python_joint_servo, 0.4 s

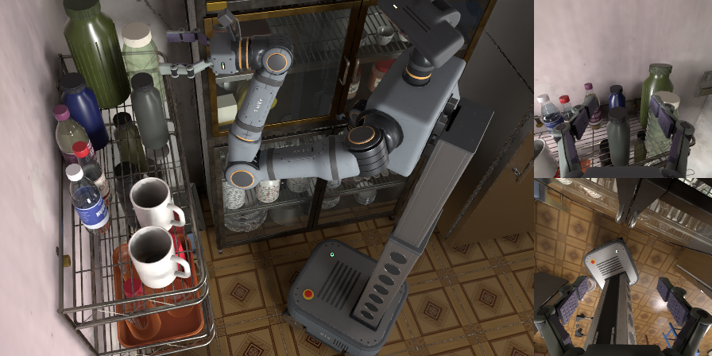R joints -41 -6 123 -4 -82 22, 215 -201 867, 0 0 -100, -42 -91 0, 106. L joints 66 29 128 -2 -109 11, 495 390 1633, 87 49 -5, 49 -87 0, 88. Torso joints 891. Camera -85 992 2326, 28 -51 -81, -85 -52 4
right.servo_j([-0.715, -0.096, 2.145, -0.073, -1.426, 0.383])
right.gripper.move(0.106)
left.servo_j([1.150, 0.513, 2.229, -0.026, -1.910, 0.195])
left.gripper.move(0.088)
torso.move(0.891)

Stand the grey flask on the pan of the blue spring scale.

right.servo_j([-0.717, -0.101, 2.146, -0.075, -1.425, 0.380])
left.servo_j([1.140, 0.019, 2.178, -0.773, -1.771, -0.113])
